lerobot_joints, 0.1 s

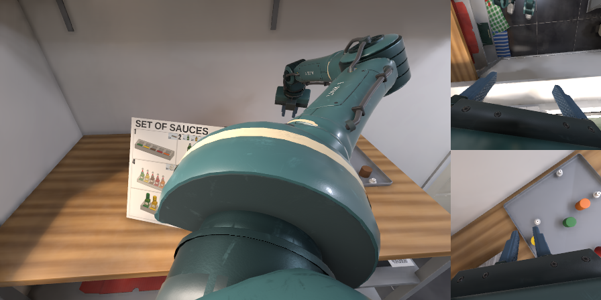R joints 63 126 -97 65 -79 47 36, -8 -861 1035, -3 -47 -88, -100 6 0, 28. L joints 135 35 -113 86 126 -97 46, 459 189 1254, 0 0 -100, 0 100 0, 110. Torso joints 455. Base. Head -76 36. Camera 51 -84 1399, 20 -78 -59, -97 -25 0
{"right_j1.pos": 62.9, "right_j2.pos": 125.9, "right_j3.pos": -97.0, "right_j4.pos": 64.9, "right_j5.pos": -79.4, "right_j6.pos": 47.3, "right_j7.pos": 35.9, "right_grip.pos": 25, "left_j1.pos": 135.2, "left_j2.pos": 35.0, "left_j3.pos": -113.4, "left_j4.pos": 86.4, "left_j5.pos": 125.6, "left_j6.pos": -97.2, "left_j7.pos": 46.1, "left_grip.pos": 100, "t1.pos": 455.3, "forward.pos": 0.0, "left.pos": 0.0, "turn_left.pos": 0.0, "pan.pos": -75.8, "tilt.pos": 36.2}

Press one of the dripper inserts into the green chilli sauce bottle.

{"right_j1.pos": 69.0, "right_j2.pos": 122.3, "right_j3.pos": -108.0, "right_j4.pos": 58.3, "right_j5.pos": -78.0, "right_j6.pos": 41.6, "right_j7.pos": 36.4, "right_grip.pos": 25, "left_j1.pos": 135.1, "left_j2.pos": 35.0, "left_j3.pos": -113.5, "left_j4.pos": 86.5, "left_j5.pos": 125.5, "left_j6.pos": -97.2, "left_j7.pos": 46.1, "left_grip.pos": 100, "t1.pos": 455.4, "forward.pos": 0.0, "left.pos": 0.0, "turn_left.pos": 0.0, "pan.pos": -75.7, "tilt.pos": 36.2}
